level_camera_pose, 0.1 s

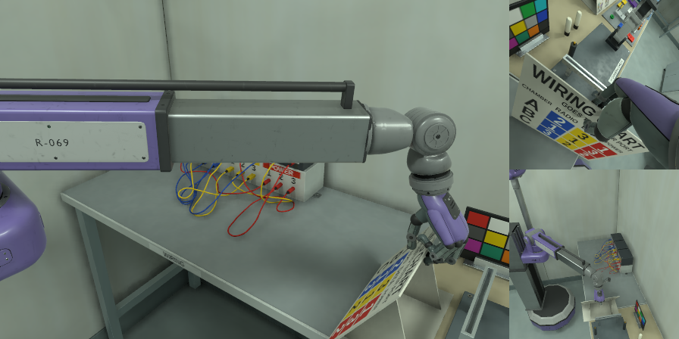R 291 470 583, -30 93 23, 74 37 -56, 19, tips 15 29 122, 24 63 123, 6 64 123, -9 31 78, -18 32 70. Base. Camera 1423, -1 46 89, 100 2 0
R573617396470593523574537444019t500500500i500500500m500500500r500500500l500500500 B500500500

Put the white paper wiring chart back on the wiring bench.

R573618396470593523574537444012t500508497i499495499m499496498r501499499l501500500
